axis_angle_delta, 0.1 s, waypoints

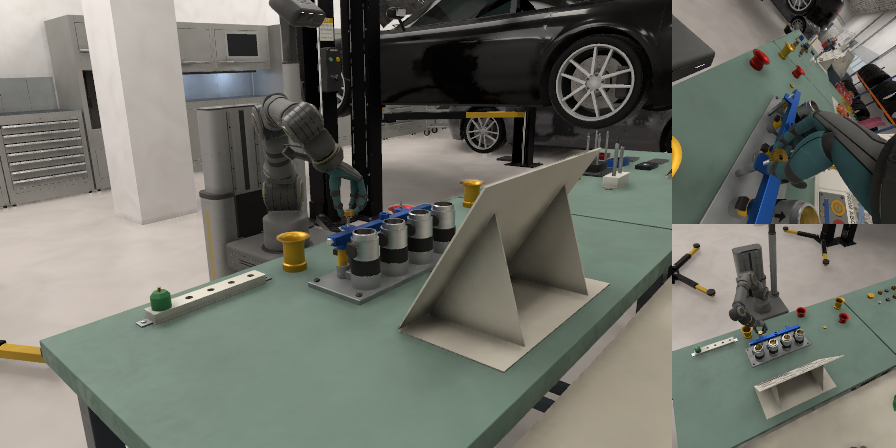R 449 -149 142, 0 0 -100, 18 98 0, 16, tips 11 23 104, 18 50 106, 4 53 106. Base. Camera 1188 -921 419, -68 68 -28, 71 70 -4

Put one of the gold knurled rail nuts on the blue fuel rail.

position: 0.0 0.0 -0.3; rotation: -0.03 -0.05 -1.00 0.5; gripper: 0.2; thumb: 0.3 1.4 -0.4; index: -0.1 -1.0 -0.3; middle: 0.0 -0.5 -0.2
base: -0.1 0.0 0.0
